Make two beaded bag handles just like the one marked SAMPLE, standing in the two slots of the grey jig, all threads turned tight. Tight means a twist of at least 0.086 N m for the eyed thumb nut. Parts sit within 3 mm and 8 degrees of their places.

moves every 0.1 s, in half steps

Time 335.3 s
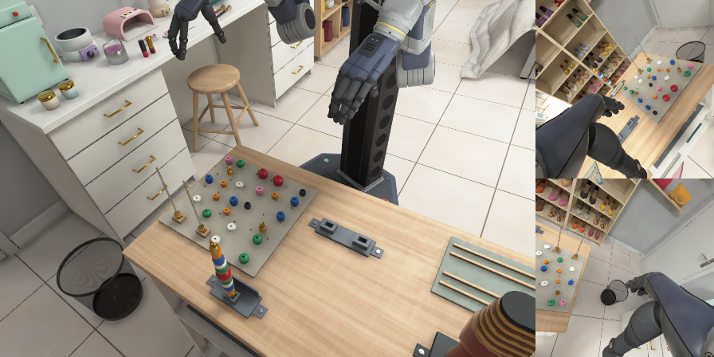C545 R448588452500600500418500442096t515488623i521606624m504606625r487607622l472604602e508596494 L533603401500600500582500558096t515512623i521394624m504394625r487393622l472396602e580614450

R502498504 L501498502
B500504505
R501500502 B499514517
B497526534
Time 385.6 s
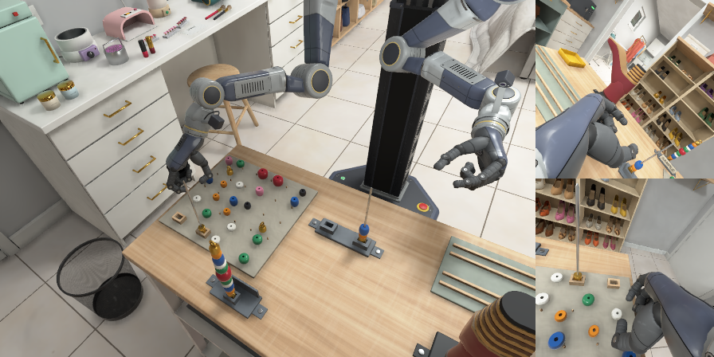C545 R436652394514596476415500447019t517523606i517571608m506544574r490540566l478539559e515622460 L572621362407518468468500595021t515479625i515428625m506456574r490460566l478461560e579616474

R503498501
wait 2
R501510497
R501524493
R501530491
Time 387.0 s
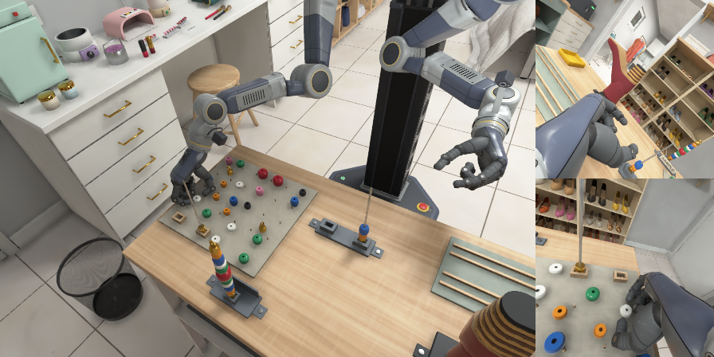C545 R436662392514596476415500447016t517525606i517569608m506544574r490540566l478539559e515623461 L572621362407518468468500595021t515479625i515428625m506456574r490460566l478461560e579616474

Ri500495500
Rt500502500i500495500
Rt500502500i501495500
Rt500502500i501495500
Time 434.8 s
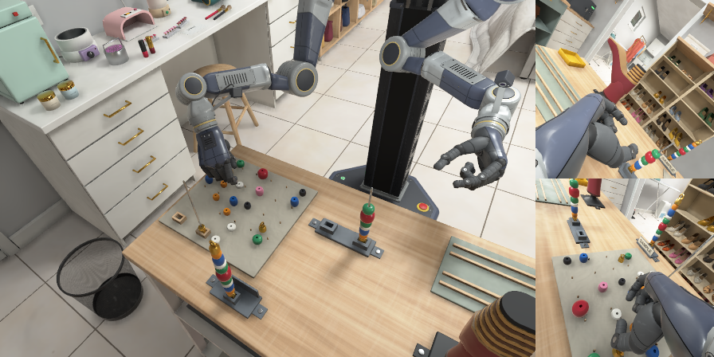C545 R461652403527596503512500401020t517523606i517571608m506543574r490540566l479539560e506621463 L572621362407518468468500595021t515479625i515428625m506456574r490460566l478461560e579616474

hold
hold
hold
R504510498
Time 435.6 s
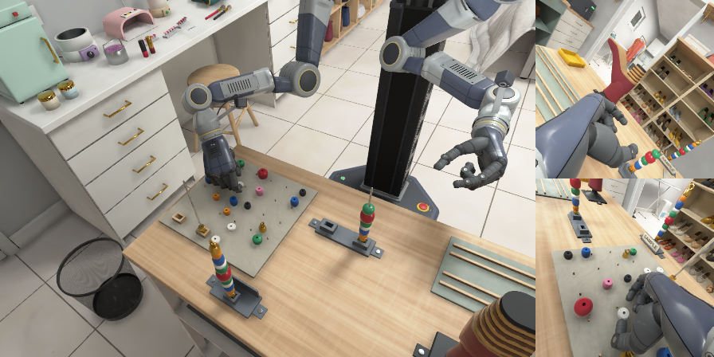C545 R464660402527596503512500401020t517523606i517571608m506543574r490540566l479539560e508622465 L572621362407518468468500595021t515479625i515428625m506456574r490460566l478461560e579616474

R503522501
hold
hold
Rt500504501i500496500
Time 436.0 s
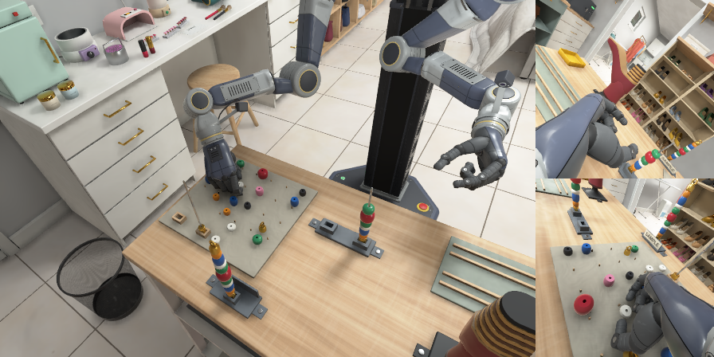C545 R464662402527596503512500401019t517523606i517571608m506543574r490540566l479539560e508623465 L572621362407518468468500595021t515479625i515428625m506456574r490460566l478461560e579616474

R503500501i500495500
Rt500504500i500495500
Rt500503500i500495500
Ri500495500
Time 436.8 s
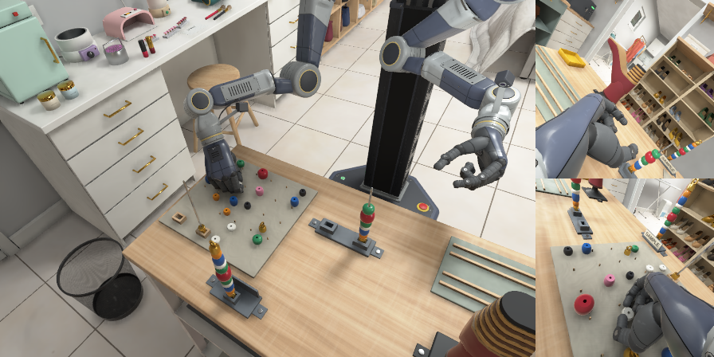C545 R464662402527596503512500401005t518531607i519558608m506543574r490540566l479539560e508623465 L572621362407518468468500595021t515479625i515428625m506456574r490460566l478461560e579616474

Rt500504500i501494500
Ri500494500
Rt500504499i500495499
Rt500504499
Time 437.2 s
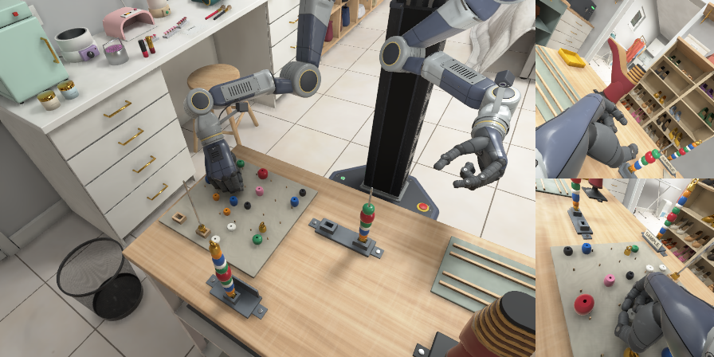C545 R464662402527596503512500401000t518536606i519552608m506543574r490540566l479539560e508623465 L572621362407518468468500595021t515479625i515428625m506456574r490460566l478461560e579616474

Rt500504500
Rt500503500
Rt500504500
Rt500505500
Rt500502500
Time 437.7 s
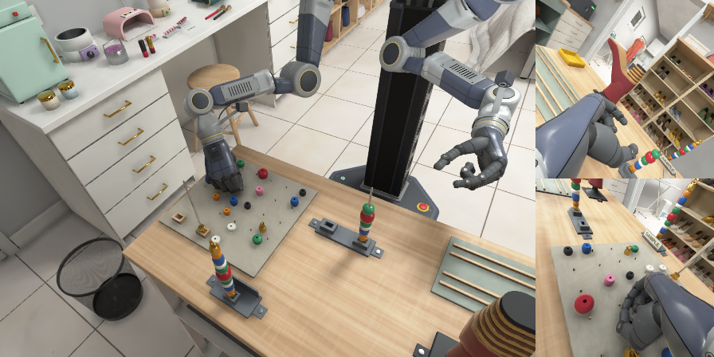C545 R464662402527596503512500401000t518540607i519552608m506543574r490540566l479539560e508623465 L572621362407518468468500595021t515479625i515428625m506456574r490460566l478461560e579616474

Rt500502498i501497498r500500499l500500499
Rt500503497i501495497m500500497r500500497l500500497
Rt500502498i500497498
Ri500498499
Rt500497500i499503500
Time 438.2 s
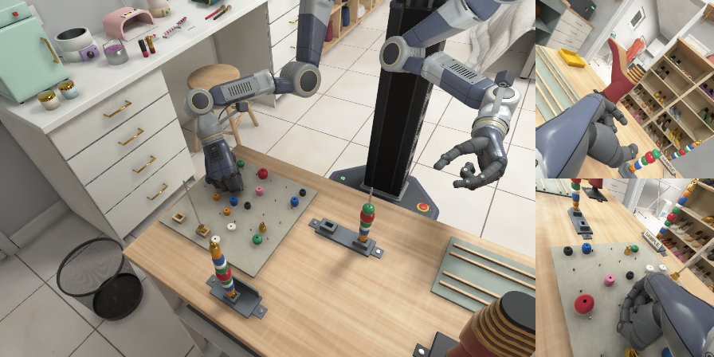C545 R464662402527596503512500401000t517540606i519551607m506543571r490540563l479539557e508623465 L572621362407518468468500595021t515479625i515428625m506456574r490460566l478461560e579616474

Rt500490501i498513501m500500502r500500502l500500502
Rt499486500i498518500
Rt500487501i498516500m500500502r500500502
Rt500491501m500500502r500500501l500500501
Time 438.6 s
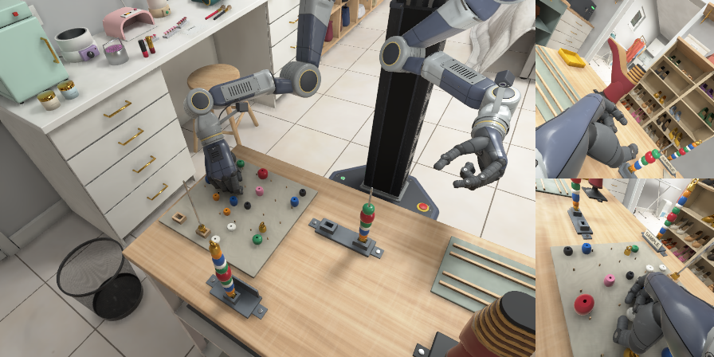C545 R464662402527596503512500401014t517527606i517568608m506543573r490540565l479539559e508623465 L572621362407518468468500595021t515479625i515428625m506456574r490460566l478461560e579616474

Rt500496500r500500501
hold
hold
hold
R496478502e497492488
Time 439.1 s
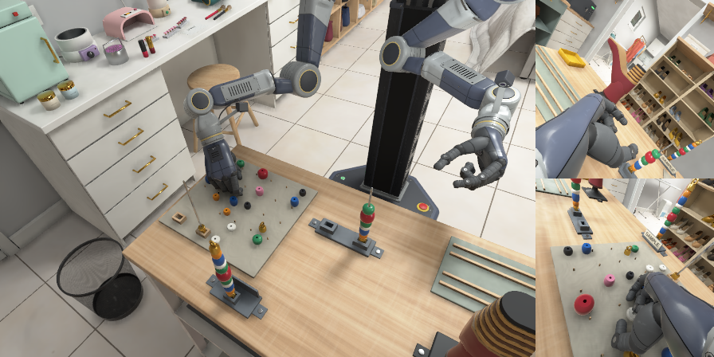C545 R464662402527596503512500401019t517523606i517571608m506543574r490540566l478539559e508623465 L572621362407518468468500595021t515479625i515428625m506456574r490460566l478461560e579616474

R493458505
R493452505
R493460505
R497476503
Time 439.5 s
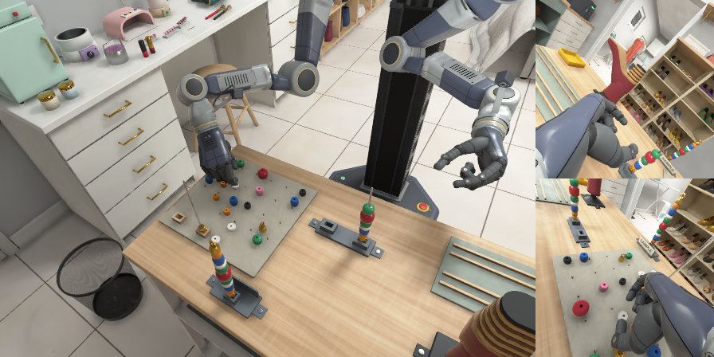C545 R462652403527596503512500401019t517523606i517571608m506543574r490540566l478539559e507621463 L572621362407518468468500595021t515479625i515428625m506456574r490460566l478461560e579616474

hold
hold
R501498502500508500500
R500498500500516500500
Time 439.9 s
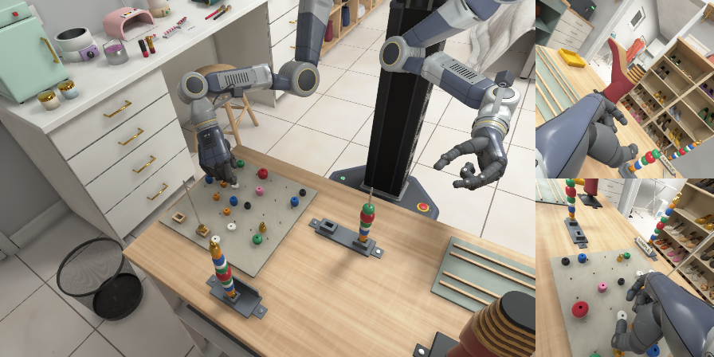C545 R461652403527596502507500400019t517523606i517571608m506543574r490540566l478539559e507621463 L572621362407518468468500595021t515479625i515428625m506456574r490460566l478461560e579616474

R498498501500520500500
R499498503500524500500
R499500503500526500500
R498500501500526500500
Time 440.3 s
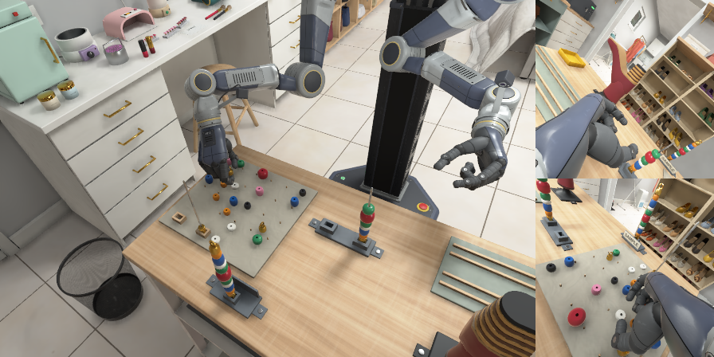C545 R461652403527596497489500401019t517523606i517571608m506543574r490540566l478539559e511624465 L572621362407518468468500595021t515479625i515428625m506456574r490460566l478461560e579616474

R496498502500526500500
R498498501500526500500
R499498503500526500500
R499498503500524500500
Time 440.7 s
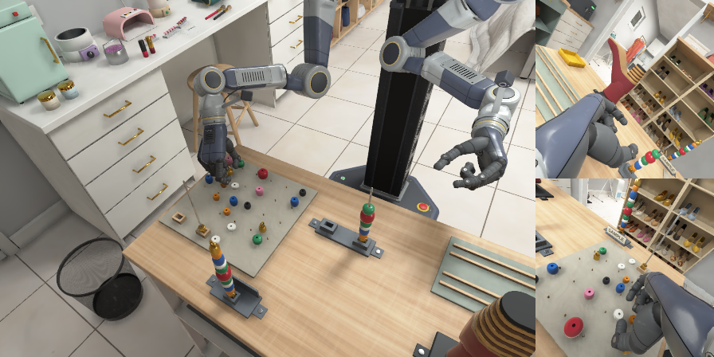C545 R460652403527596491469500405019t517523606i517571608m506543574r490540566l478539559e515626468 L572621362407518468468500595021t515479625i515428625m506456574r490460566l478461560e579616474

R498500501500520500500
R500500500500516500500
R501498502
hold
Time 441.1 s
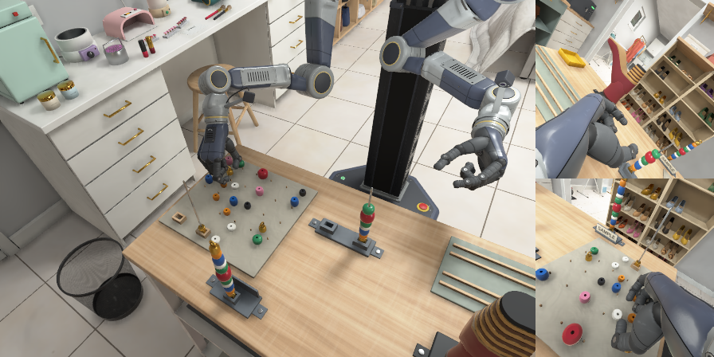C545 R459652403526596489460500408019t517523606i517571608m506543574r490540566l478539559e518627469 L572621362407518468468500595021t515479625i515428625m506456574r490460566l478461560e579616473

hold
R503512497
R506524493
R509532494
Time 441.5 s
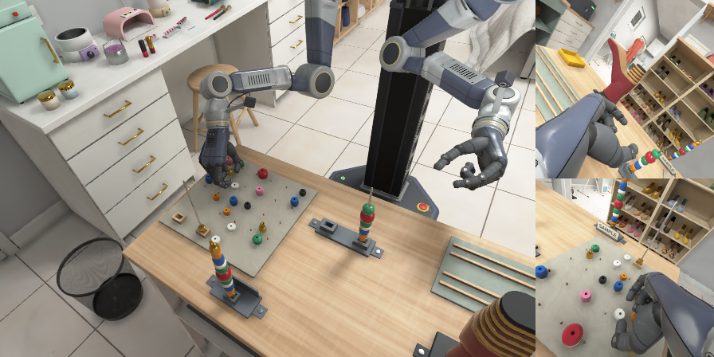C545 R460656402526596489461500408019t517523606i517571608m506543574r490540566l478539559e518628470 L572621362407518468468500595021t515479625i515428625m506456574r490460566l478461560e579616473

R507532495
R503528497
R502520499
R501512502
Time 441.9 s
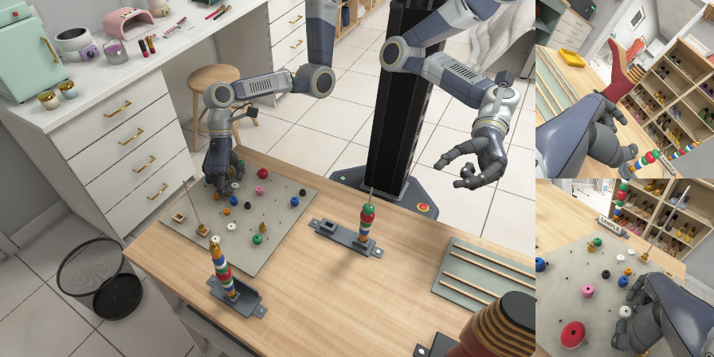C545 R461662401526596489461500408019t517523606i517571608m506543574r490540566l478539559e519629471 L572621362407518468468500595021t515479625i515428625m506456574r490460566l478461560e579616473

hold
hold
Rt500504500i500496500
Rt501505500i501495500
Ri501495500
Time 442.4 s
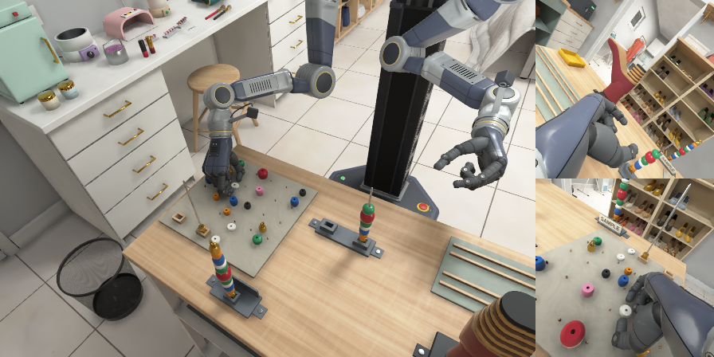C545 R460662401526596489461500408015t517526607i517568608m506543574r490540566l478539559e519629471 L572621362407518468468500595021t515479625i515428625m506456574r490460566l478461560e579616473

Ri500495500
Rt500501500i500495500
Rt500502500i501495500
Rt500503500i501495500
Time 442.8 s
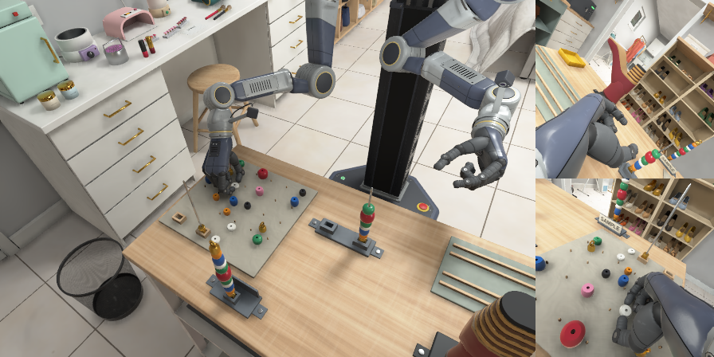C545 R460662401526596489461500408009t518528607i518562608m506543574r490540566l478539559e519629471 L572621362407518468468500595021t515479625i515428625m506456574r490460566l478461560e579616473

Rt500504500i501495500
Rt500501500i500499500
Rt500502498i500497498m500500499r500500499
Rt500503498i500496497m500500497r500500497l501500497
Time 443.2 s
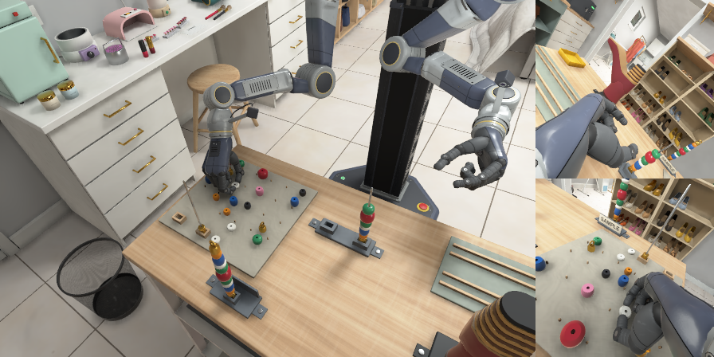C545 R460662401526596489461500408007t518530607i518561608m506543574r490540565l478539559e519629471 L572621362407518468468500595021t515479625i515428625m506456574r490460566l478461560e579616473

hold
Rt500504498i501494497m500500497r500500497
Rm500500497r500500497l501500498
Rm500500497l500500498
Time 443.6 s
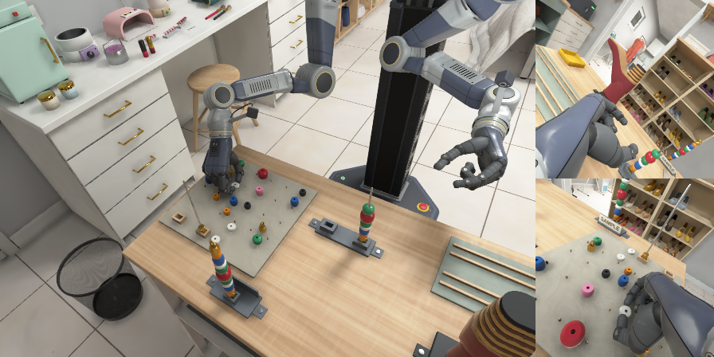C545 R460662401526596489461500408007t518530607i518561608m506543570r490540561l479539556e519629471 L572621362407518468468500595021t515479625i515428625m506456574r490460566l478461560e579616473

R503494501m500500497r500500497l500500498
R503476501
R504454498500502500500m500500497r500501498l500501498
R516432491500504500500
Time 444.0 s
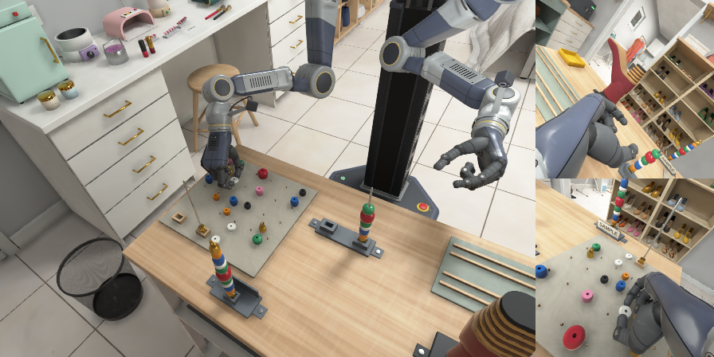C545 R461655401526596489460500409007t518530607i518561608m506544566r490541559l479540553e519628470 L572621362407518468468500595021t515479625i515428625m506456574r490460566l478461560e579616473

R534422482500508500500
R554432469500514500500m500501499r499501499l500501499e525498488
R571448458499518498500
R578456453499520498500
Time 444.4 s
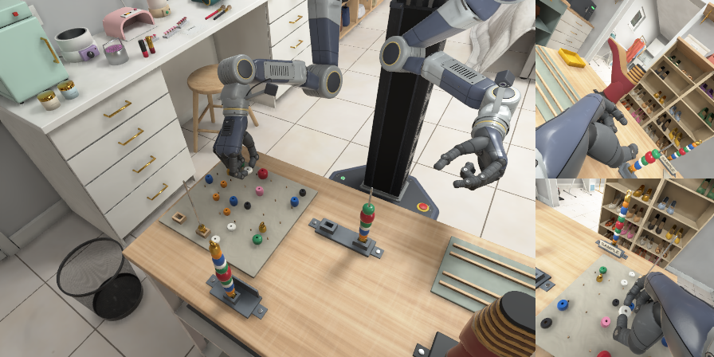C545 R474641393525596486449500414007t518530607i518561608m506544565r490542558l478541552e524628469 L572621362407518468468500595021t515479625i515428625m506456574r490460566l478461560e579616474

R580458452499520498500
R580458452499520498500
R580458452497520499500
R580458452497520499500
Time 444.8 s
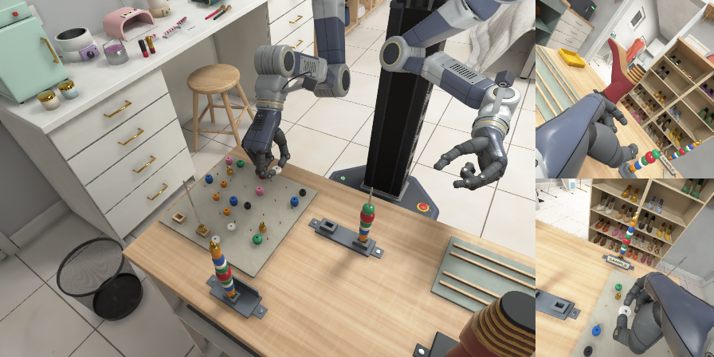C545 R492632382523595481436499423007t518530607i518561608m506544565r490542558l478541552e530628467 L572621362407518468468500595021t515479625i515428625m506456574r490460566l478461560e579616474

R578458453499520498500
R578458453500520500500
R580460452500520500500
R580460452499520498500
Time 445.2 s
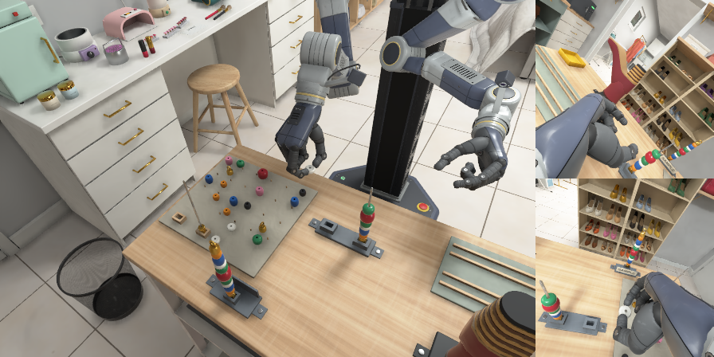C545 R509623371520595477425500434007t518530607i518561608m506544565r490542558l478541552e536624461 L572621362407518468468500595021t515479625i515428625m506456574r490460566l478461560e579616474

R578458453499518498500e539468458
R579458455499518498500
R576462454499518498500
R564474455498514501500
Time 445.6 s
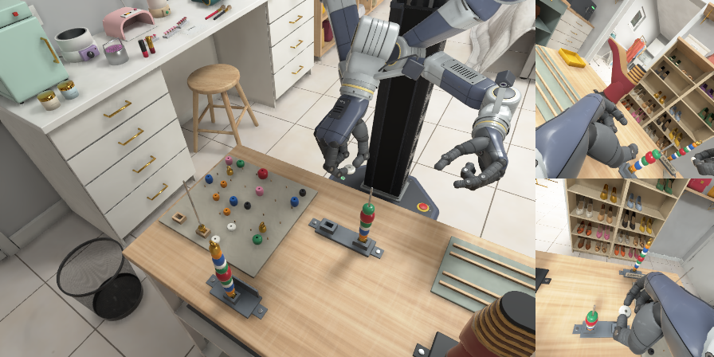C545 R526615361517595474417500445007t518530607i518561608m506544565r490542558l478541552e545616452 L572621362407518468468500595021t515479625i515428625m506456574r490460566l478461560e579616474

R551486456498510501500
R535498460
R523504467
R510504483
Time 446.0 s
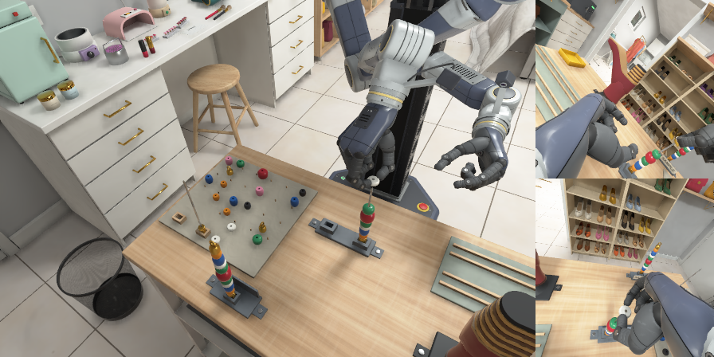C545 R534615352516595473415500448007t518530607i518561608m506544565r490542558l478541552e548610446 L572621362407518468468500595021t515479625i515428625m506456574r490460566l478461560e579616474

hold
hold
hold
hold
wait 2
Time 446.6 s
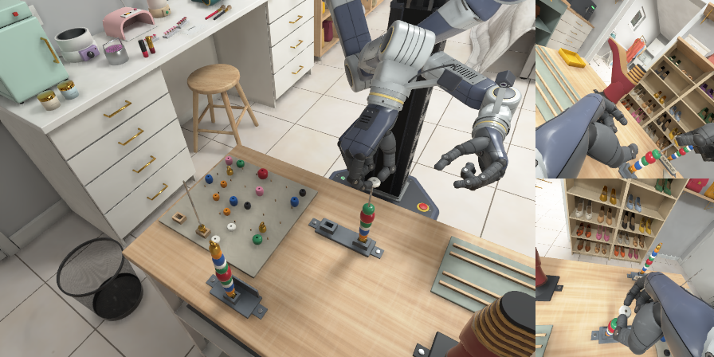C545 R533615352516595473415500447007t518530607i518561608m506544565r490542558l478541552e548610446 L572621362407518468468500595021t515479625i515428625m506456574r490460566l478461560e579616473

R498498505
Rt498504498r500501499
hold
hold
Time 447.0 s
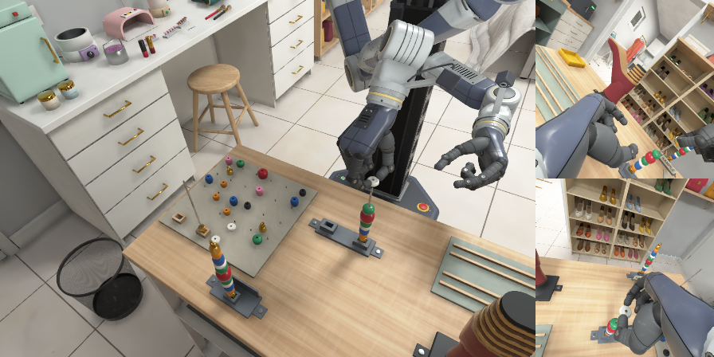C545 R533615352516595473415500447007t517530607i518561608m506544565r490542557l478541552e548610446 L572621362407518468468500595021t515479625i515428625m506456574r490460566l478461560e579616473

R500506500
R500510500
R499510503
R499508503
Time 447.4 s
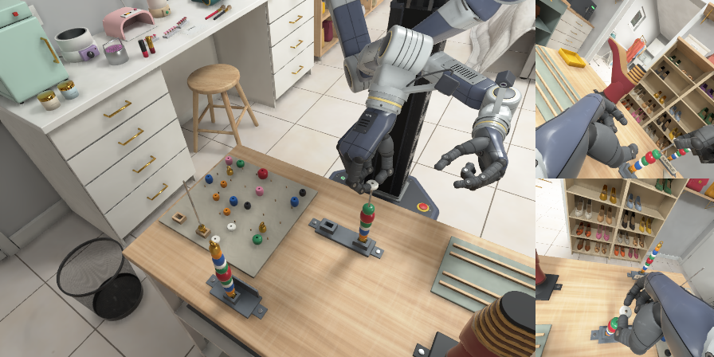C545 R533617352516595473415500447007t516530607i518561608m506544565r490542557l478541552e548611447 L572621362407518468468500595021t515479625i515428625m506456574r490460566l478461560e579616473

R499508503
R501508502
R501510502
R501510502
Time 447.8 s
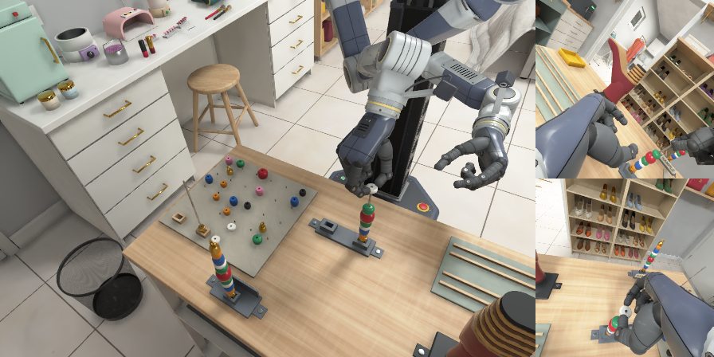C545 R533619352516595473415500447007t516530607i518561608m506544565r490542557l478541552e548612448 L572621362407518468468500595021t515479625i515428625m506456574r490460566l478461560e579616473

R500508504
R500506504
hold
hold
hold
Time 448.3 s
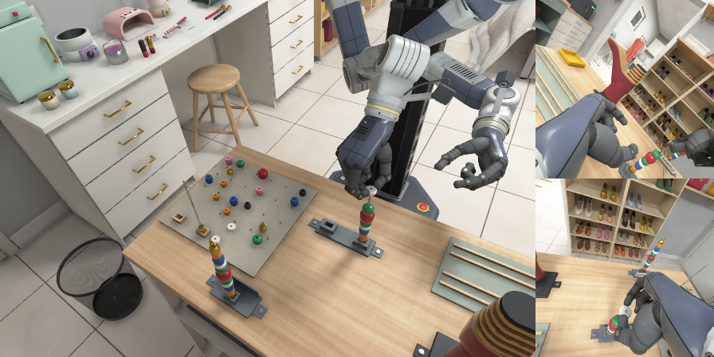C545 R533621352516595473415500447007t516530607i518561608m506544565r490542557l478541552e547612449 L572621362407518468468500595021t515479625i515428625m506456574r490460566l478461560e579616473

R501508502
R501520502
R501532502t501504497i501494498
R499536503
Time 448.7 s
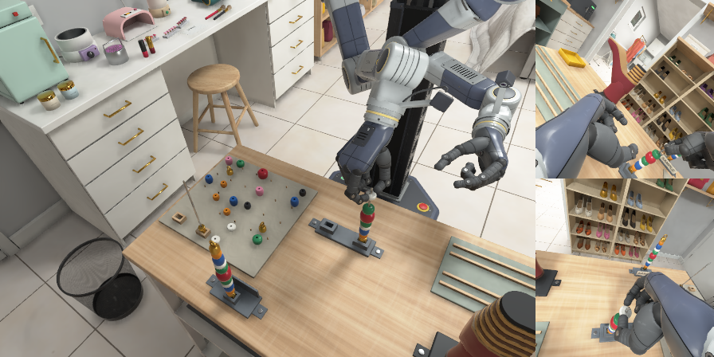C545 R533625352516595473415500447007t517530607i518561609m506544565r490542557l478541552e547614450 L572621362407518468468500595021t515479625i515428625m506456574r490460566l478461560e579616473

R499530503
R499520503t500503498i501495498
R501510502t499501499i500498499
R501502502t500499500i500501500
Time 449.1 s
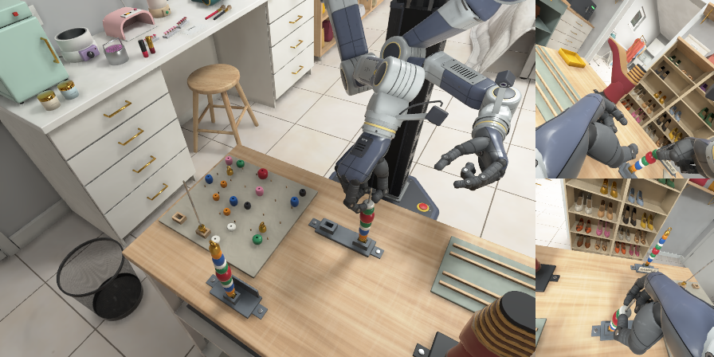C545 R533630352517595473415500447007t517531607i518561609m506544565r490542557l478541552e546616452 L572621362407518468468500595021t515479625i515428625m506456574r490460566l478461560e579616473

Rt500497501i500502500
Rt500496501i500504500
Rt499493500i499508499m500500502r500500502l500500502
Ri499508499m500499505l500500503
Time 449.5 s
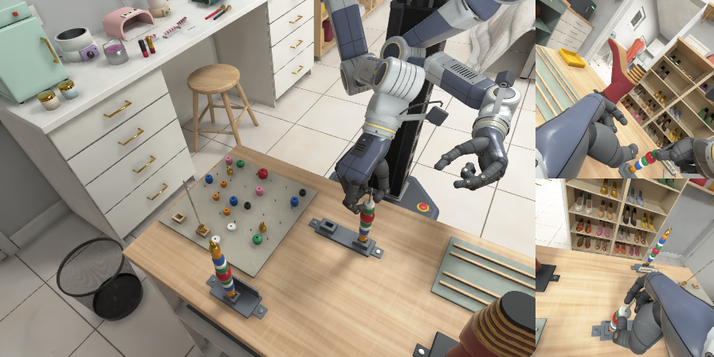C545 R533630352516595473415500447014t517526608i518566609m506544565r490542558l478541553e546616452 L572621362407518468468500595021t515479625i515428625m506456574r490460566l478461560e579616473

Rm500500506r500498506l500500503
Rt500499499m500500506l501498505
Rm500500504r500500503l501498503
Rr500500502l501499503
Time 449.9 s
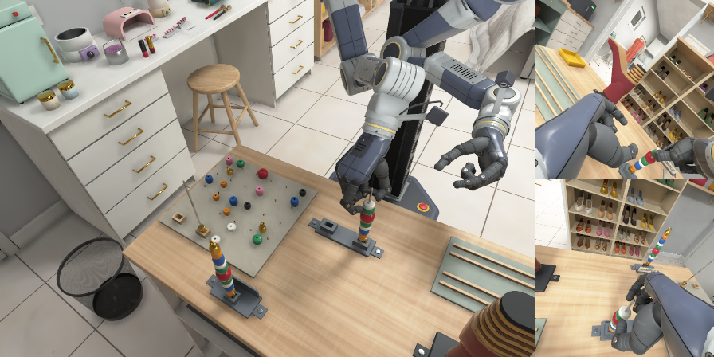C545 R533630352516595473415500447020t516523606i517571608m506544573r490541563l479539558e546616452 L572621362407518468468500595021t515479625i515428625m506456574r490460566l478461560e579616473

Rm500500502r500500502
hold
Rr500500502l500500501
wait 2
Rt501498504i499503505
Rt501489513i498514514
Rt500478517i498526515
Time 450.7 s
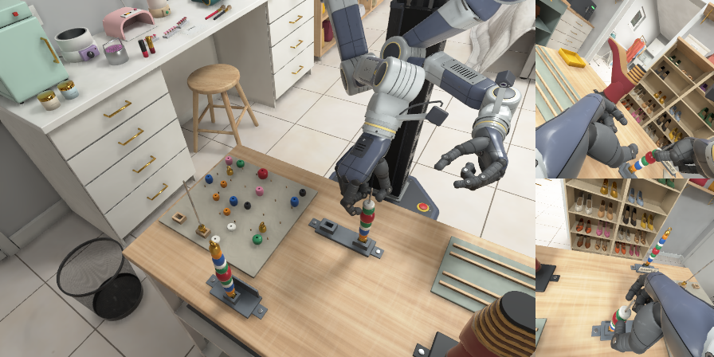C545 R533630352516595473415500447026t517519612i515577616m506544574r490541566l478539560e546616452 L572621362407518468468500595021t515479625i515428625m506456574r490460566l478461560e579616473

Rt499471512i500528508
Rt499476504
Rt499487499i501507499
Rt499495499
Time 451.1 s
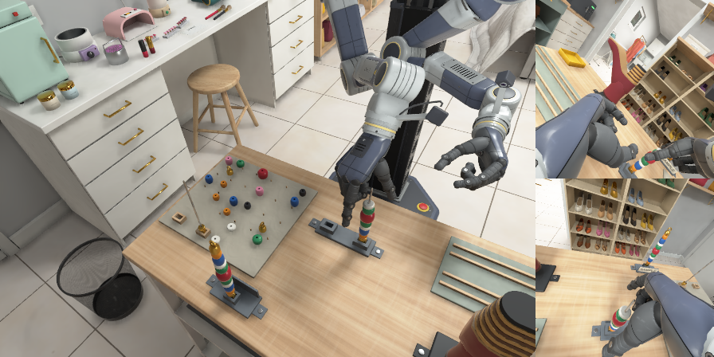C545 R533630352516595473415500447071t516489623i515605623m506544574r490541566l478539560e546616452 L572621362407518468468500595021t515479625i515428625m506456574r490460566l478461560e579616473

hold
hold
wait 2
R493494514t500505502i500493502
R485488528t500514502i500481502
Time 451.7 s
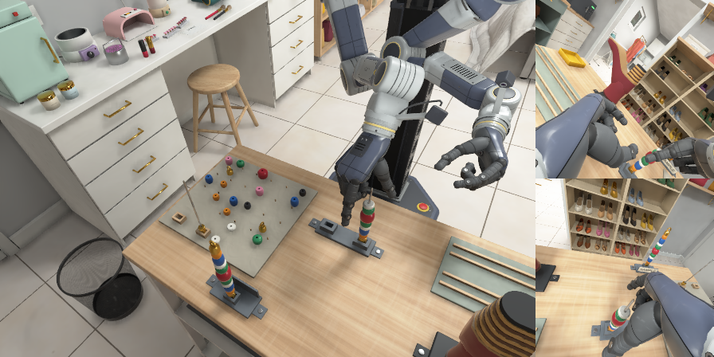C545 R532630353516595473415500447070t515489623i515604624m506544574r490541566l478539560e546616452 L572621362407518468468500595021t515479625i515428625m506456574r490460566l478461560e579616473

R475486538
R464486545t500511500i500488500
R451496544500502500500t500509499i500488500
R440508539499502498500t500509499i500488500
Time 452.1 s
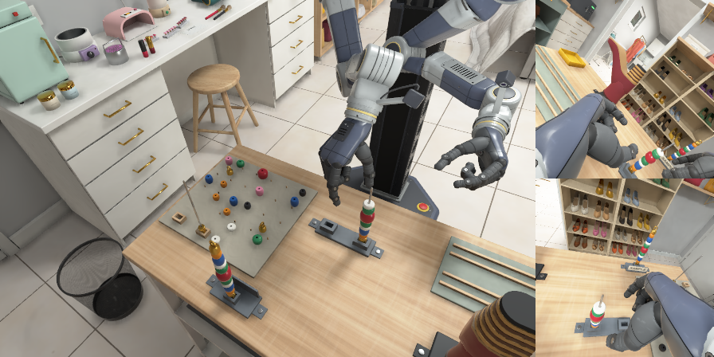C545 R524627362516595472415499448044t516505625i515583625m506544574r490541566l478539560e544621457 L572621362407518468468500595021t515479625i515428625m506456574r490460566l478461560e579616473

R434514533499502498500t500511500i500488500
R433516532497504499500t500512500i500495500
R431516532t500511500i500496500
R431516532500502500500t500498500
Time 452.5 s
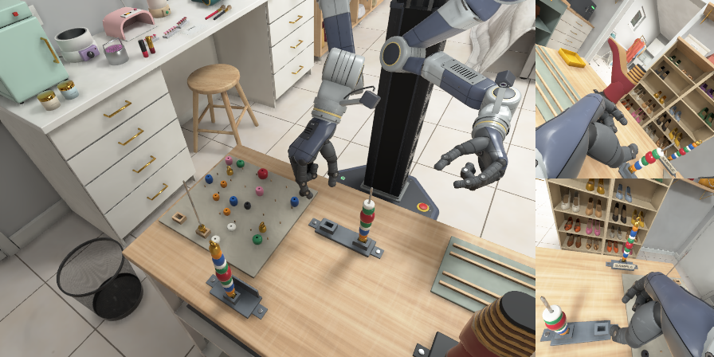C545 R509631369517594471414500450025t515518624i515573626m506544574r490541566l478539560e539625462 L572621362407518468468500595021t515479625i515428625m506456574r490460566l478461560e579616473

R433516532500502500500t500501500i500492499m500500498r500500498l501500499
R433518532497504499500t500502500i500499500m499500500r500499500l501500500
R433518532t500505500e489508515
R431516532498502501500t500501500i500501500m500500501r500500501
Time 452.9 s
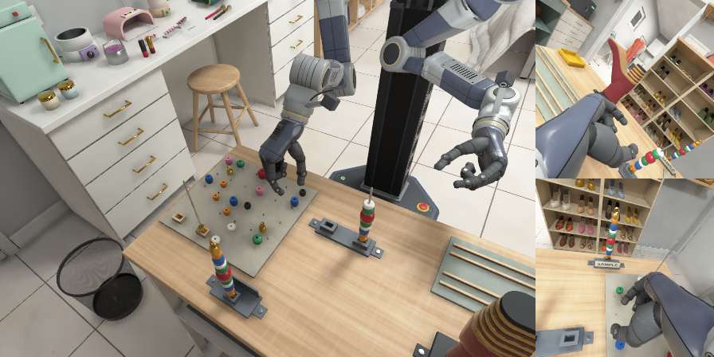C545 R494635375517594470413500451022t516520624i516570625m506544574r490540566l479539560e535627466 L572621362407518468468500595021t515479625i515428625m506456574r490460566l478461560e579616473

R431516532498502501500t500505499i500495499m500500499r500501499l500500499
R433518532497504499500t499502500i499501500m501500500r500501500l499500500
R433518532l500499500
R433516532499502498500m500500501l500500501
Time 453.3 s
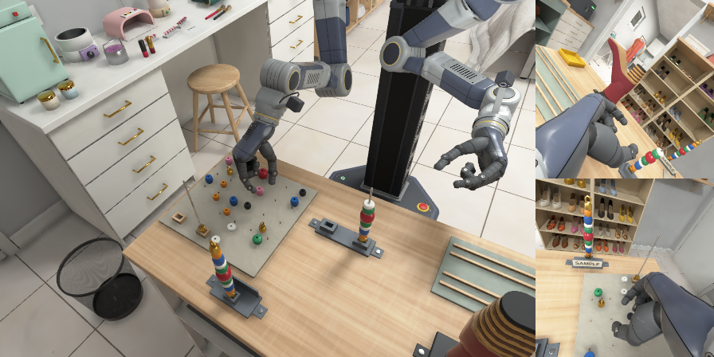C545 R478639382517593468412500453019t515522624i515570625m507544574r490541566l478539559e531628468 L572621362407518468468500595021t515479625i515428625m506456574r490460566l478461560e579616473

R433516532497504499500i500501500
R435518531
R444526527
R457534522500502500500r500499500
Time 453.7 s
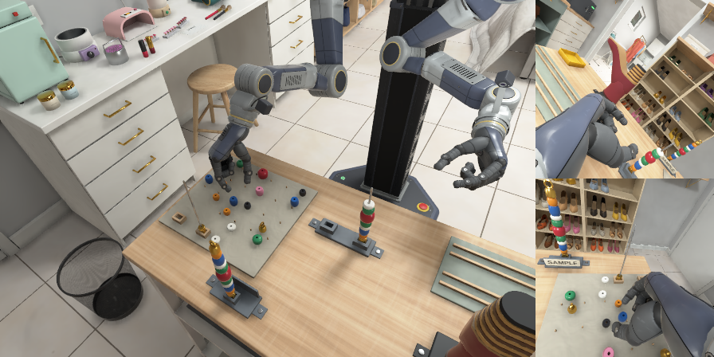C545 R464644388517593467411500454020t515522624i515571625m506544575r490541566l478539560e527629469 L572621362407518468468500595021t515479625i515428625m506456574r490460566l478461560e579616473

R477532513
R495526504
R503514501
hold
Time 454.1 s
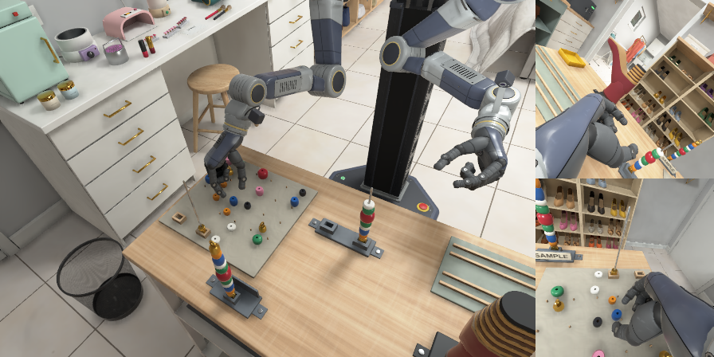C545 R460650389517593467411500455020t515522624i515571625m506544575r490540566l478539560e527629471 L572621362407518468468500595021t515479625i515428625m506456574r490460566l478461560e579616473

R501498502498500501500
hold
hold
hold
hold
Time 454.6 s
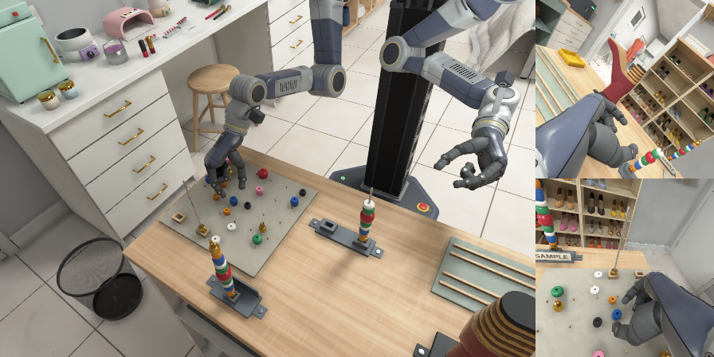C545 R460650389517593466411500455020t515522624i515571625m506544575r490540566l478539560e527629471 L572621362407518468468500595021t515479625i515428625m506456574r490460566l478461560e579616473

R504498498
hold
hold
hold
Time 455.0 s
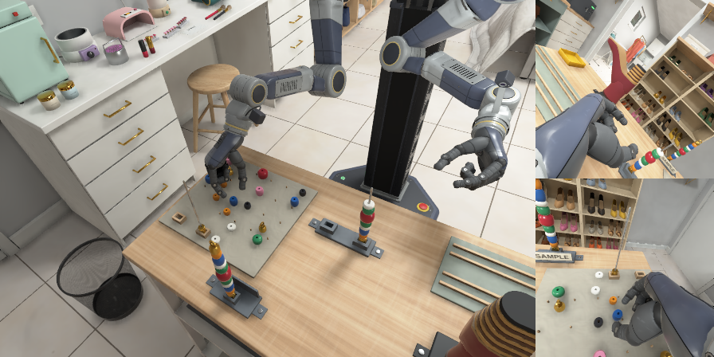C545 R461650389517593466411500455020t515522624i515571625m506544575r490540566l478539560e527629471 L572621362407518468468500595021t515479625i515428625m506456574r490460566l478461560e579616473

R499514498
R498530494
R498534496
R499528498
